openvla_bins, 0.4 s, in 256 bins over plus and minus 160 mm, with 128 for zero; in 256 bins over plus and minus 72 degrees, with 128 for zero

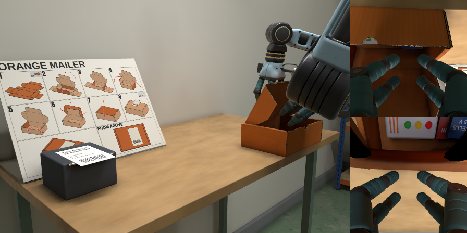R 305 -46 1039, -7 96 27, -71 14 -69, 24, tips 18 -21 131, 19 20 131, -19 20 131, -19 -20 131. L 328 -2 888, -50 60 63, -71 14 -69, 24, tips 19 20 131, 19 -20 131, -19 -21 131, -19 20 131. Base. Camera 1057, -1 -98 -19

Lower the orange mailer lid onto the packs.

132 137 126 126 129 126 58 128 128 128 128 128 128 128 128 128 128 128 128 131 144 127 128 128 128 57 128 128 128 128 128 128 128 128 128 128 128 128 128 128 128
